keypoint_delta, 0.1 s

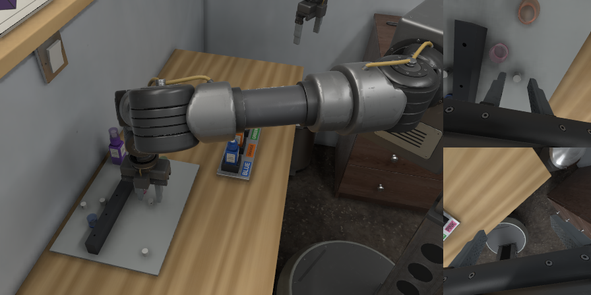R 308 611 1231, 0 100 0, 68 0 73, 110. L -164 775 642, 0 100 0, 99 0 -14, 38. Base. Camera 815, 2 68 73, 100 -3 0

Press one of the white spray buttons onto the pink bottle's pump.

R500500500 L500516500491501501509500499 B500500500
